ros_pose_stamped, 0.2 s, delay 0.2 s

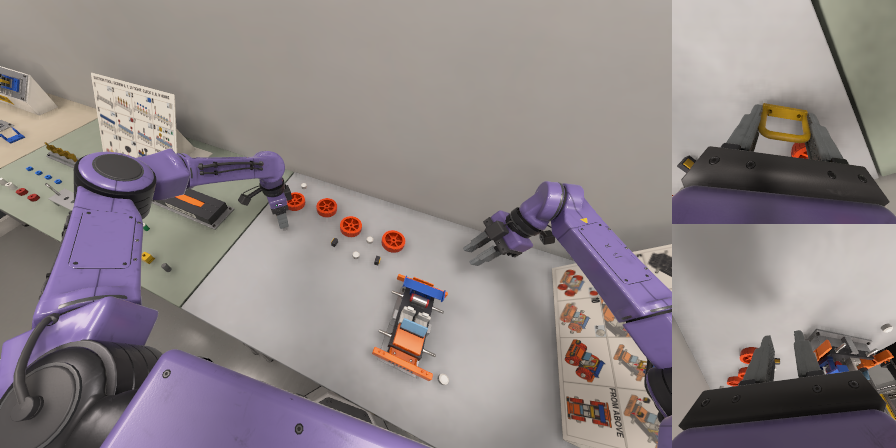R 558 -213 953, -16 39 -91, -92 -38 0, 30. L 579 356 875, 0 0 -100, 76 64 0, 59. Base. Camera 122 23 1521, 59 19 -79, 30 -95 0
right_pose: {position: {x: 0.5576, y: -0.2131, z: 0.9526}, orientation: {x: -0.812, y: 0.542, z: 0.180, w: 0.120}}
right_gripper: {position: 0.0297}
left_pose: {position: {x: 0.5787, y: 0.3562, z: 0.8747}, orientation: {x: -0.422, y: -0.907, z: 0.000, w: 0.000}}
left_gripper: {position: 0.0592}
base: {forward: 0.0000, left: 0.0000, turn_left: 0.000}

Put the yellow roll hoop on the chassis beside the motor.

right_pose: {position: {x: 0.5576, y: -0.2133, z: 0.9530}, orientation: {x: -0.812, y: 0.543, z: 0.180, w: 0.119}}
left_pose: {position: {x: 0.5497, y: 0.2882, z: 0.9333}, orientation: {x: -0.370, y: -0.929, z: 0.000, w: -0.002}}
left_gripper: {position: 0.0498}
